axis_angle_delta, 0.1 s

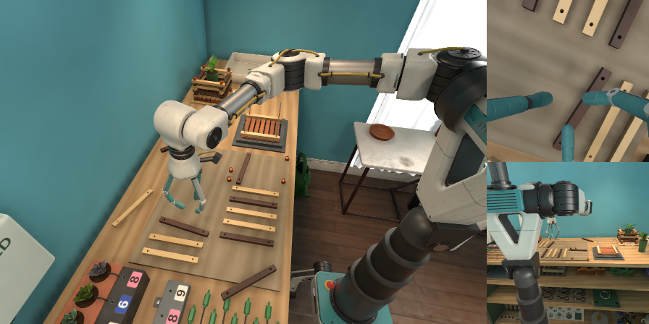R 638 -23 89, -1 3 -100, 20 98 3, 39, tips 0 -27 199, 22 13 199, -22 13 199. Base. Camera 461 407 721, 5 -70 -71, -99 -10 3

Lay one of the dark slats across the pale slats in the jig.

position: 1.5 3.3 -2.1; rotation: -0.90 -0.32 -0.31 1.6; gripper: 4.0; thumb: 0.0 0.0 0.0; index: 0.0 0.0 0.0; middle: 0.0 0.0 0.0
base: 0.0 0.0 0.0
